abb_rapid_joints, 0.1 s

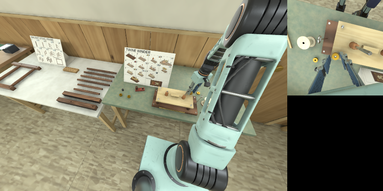R joints -1 35 -12 103 8 44 -46, 516 -79 108, -1 -2 -100, -51 86 -1, 37. Torso joints 386. Base. Camera -11 154 691, 55 16 -82, 27 -96 0
MoveAbsJ [-0.9,34.6,-12.2,102.7,8.3,43.9,-46.1], vmax, fine, tool0;
g_MoveTo 37.4;
Set_torso [386.0];
Set_base [0.0,0.0,0.0];

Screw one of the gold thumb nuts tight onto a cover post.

MoveAbsJ [4.5,34.0,-5.6,103.1,3.5,43.1,-71.4], vmax, fine, tool0;
Set_base [0.1,-0.2,0.0];
